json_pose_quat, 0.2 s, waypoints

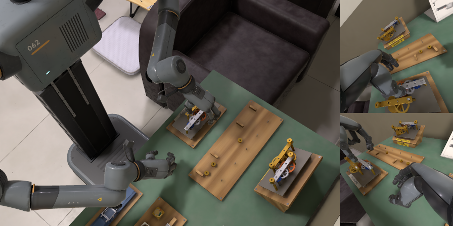R 440 20 63, -39 55 -74, 90 41 -16, 30, tips 17 23 123, 26 70 125, 6 70 125, -15 71 121. L 461 204 116, -1 -1 -100, -97 -26 1, 63, tips 17 -8 124, 27 -87 125, 6 -89 125, -13 -40 67. Base. Camera 793 -230 1158, -35 32 -88, 75 66 -7
{"right": {"position": [0.440, 0.020, 0.063], "rotation": [0.340, -0.526, -0.769, -0.126], "gripper": 0.030, "thumb": [0.017, 0.023, 0.123], "index": [0.026, 0.070, 0.125], "middle": [0.006, 0.070, 0.125], "ring": [-0.015, 0.071, 0.121]}, "left": {"position": [0.461, 0.204, 0.116], "rotation": [0.004, 0.794, -0.608, 0.000], "gripper": 0.063, "thumb": [0.017, -0.008, 0.124], "index": [0.027, -0.087, 0.125], "middle": [0.006, -0.089, 0.125], "ring": [-0.013, -0.040, 0.067]}, "base": [0.000, 0.000, 0.000]}

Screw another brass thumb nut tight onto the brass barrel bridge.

{"right": {"rotation": [0.334, -0.530, -0.770, -0.124], "index": [0.026, 0.069, 0.125], "ring": [-0.015, 0.070, 0.121]}, "left": {"position": [0.492, 0.183, 0.118], "rotation": [-0.004, 0.825, -0.565, 0.001], "gripper": 0.029, "thumb": [0.017, -0.026, 0.124], "index": [0.026, -0.068, 0.125], "middle": [0.006, -0.069, 0.125], "ring": [-0.013, -0.041, 0.066]}, "base": [0.000, 0.000, -0.001]}
